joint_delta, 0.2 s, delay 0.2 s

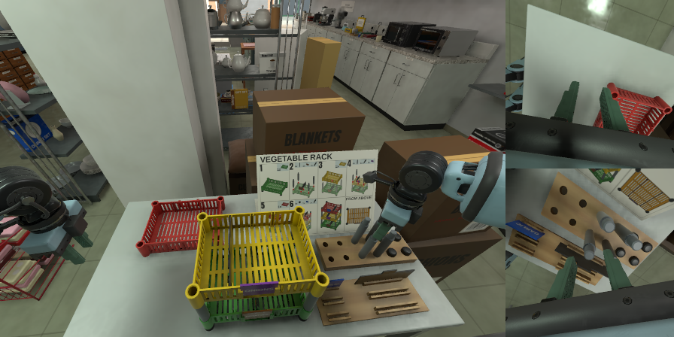R joints 100 72 -95 109 83 -78 -6, 426 -399 178, 1 1 -100, 69 -73 0, 40. L joints 98 65 -88 106 -96 84 -47, 451 365 195, -1 0 -100, 100 4 -1, 32. Torso joints 470. Base. Head -7 40. Camera 155 -11 659, 76 -10 -64, -13 -99 0

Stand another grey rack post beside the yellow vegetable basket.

R470487492481485529503500
